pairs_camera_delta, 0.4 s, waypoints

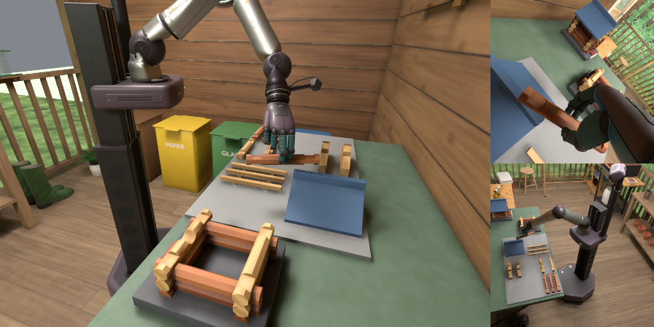R 99 -19 665, -2 89 45, 2 45 -89, 21, tips 15 29 124, 24 64 125, 7 64 125, -10 42 56, -22 42 51. Base. Camera 438, 2 -89 -45

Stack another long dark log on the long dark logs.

position x=-70 y=+54 z=-140 rotation rx=-0.2 ry=+10.9 rz=+5.5 grip=-15 thumb thumb_x=+2 thumb_y=+20 thumb_z=-7 index index_x=-1 index_y=-9 index_z=-3 middle middle_x=-1 middle_y=-11 middle_z=-4 ring ring_x=+0 ring_y=+0 ring_z=+0 little little_x=+1 little_y=-1 little_z=+1 | base forward=+0 left=+0 turn_left=+0.0
